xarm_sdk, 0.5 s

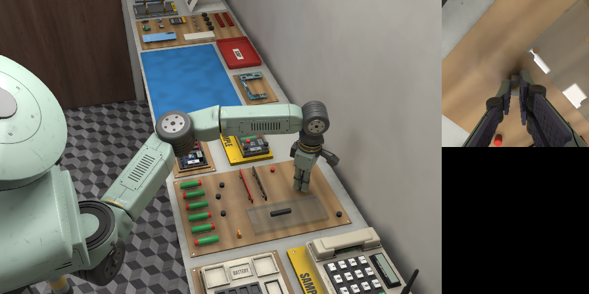R 836 111 854, 0 0 -100, -77 -64 0, 10. Base. Camera 286 -618 1783, 28 69 -67, 93 -37 0
arm.set_servo_cartesian([835.7, 111.1, 853.6, -179.9, 0.2, -50.2])
arm.set_gripper_position(73)
base.move(0.0, 0.0, 0.0)

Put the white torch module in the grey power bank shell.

arm.set_servo_cartesian([835.1, 112.5, 874.2, -179.8, 0.2, -50.3])
arm.set_gripper_position(0)
base.move(-0.1, 0.2, 0.0)
